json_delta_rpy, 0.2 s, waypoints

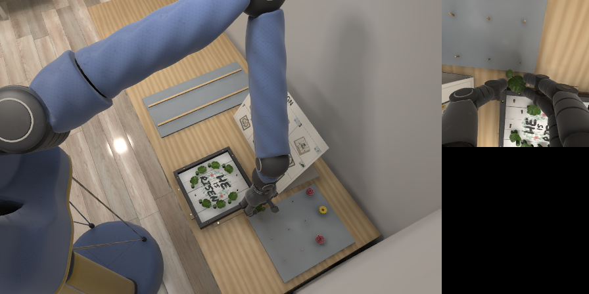R 38 -772 72, 2 -2 -100, -40 92 -2, 28, tips 0 -26 176, 15 23 178, -15 26 178. Base. Camera -342 -615 1187, 50 -3 -87, -9 -100 -2

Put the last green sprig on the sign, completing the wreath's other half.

{"arm": {"position": {"x": 35.6, "y": 19.5, "z": -0.3}, "rotation": {"roll": 0.3, "pitch": 0.8, "yaw": -21.0}, "grip": 0.09, "thumb": {"thumb_x": 0.0, "thumb_y": 6.0, "thumb_z": -1.4}, "index": {"index_x": 0.0, "index_y": -4.6, "index_z": -0.7}, "middle": {"middle_x": 0.0, "middle_y": -4.7, "middle_z": -1.1}}}
